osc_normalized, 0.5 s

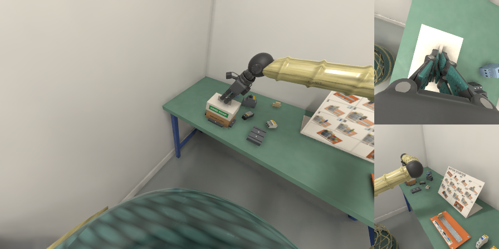R 737 13 154, 20 41 -89, 94 -33 6, 5. Base. Camera 125 25 556, 65 22 -73, 33 -95 0

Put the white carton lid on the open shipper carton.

[0.025, -0.003, -0.063, -0.037, 0.133, -0.005, 1.00, 0.000, 0.000, 0.000]
